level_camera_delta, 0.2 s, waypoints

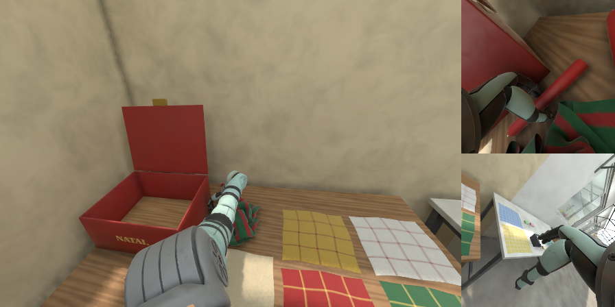R 576 348 -115, 25 96 16, 80 -30 52, 81, tips 13 -10 103, 18 89 104, 3 90 105. L -99 643 676, 0 100 0, 99 0 -16, 40, tips 13 -13 105, 18 -65 106, 4 -65 105. Base. Head 69 26. Camera 1455, -3 46 89, 100 7 0

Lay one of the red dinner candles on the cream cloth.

R499500500500500500500t500500500i500500500m500500500 L501502500500501500500t500500500i500500500m500501501 B500500500 E499500
